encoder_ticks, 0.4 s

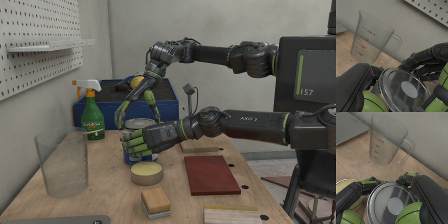R joints 56 96 -52 122 74 -65 69, 404 -406 119, 3 29 -96, 85 -52 -13, 96, tips 16 8 127, 22 118 116, 4 120 116, -13 117 116, -28 109 99. L joints 68 -22 -93 62 14 -28 136, 418 -409 81, -17 -89 -42, -98 18 0, 96, tips 14 12 123, 22 -105 124, 4 -103 125, -13 -100 122, -28 -98 105. Torso joints 411. Camera 941 160 370, -72 -64 -27, -66 75 -1
2680,3140,1456,3441,2895,1304,2838,96,16,8,127,22,118,116,4,120,116,-13,117,116,-28,109,99,2827,1796,989,2751,2206,1729,3594,96,14,12,123,22,-105,124,4,-103,125,-13,-100,122,-28,-98,105,411

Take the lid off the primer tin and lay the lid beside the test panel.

2687,3122,1472,3415,2938,1263,2814,81,18,60,116,20,89,123,5,100,121,-12,109,118,-28,110,97,2828,1794,988,2743,2210,1730,3593,87,16,-20,127,21,-90,128,4,-95,125,-13,-97,122,-28,-98,105,411
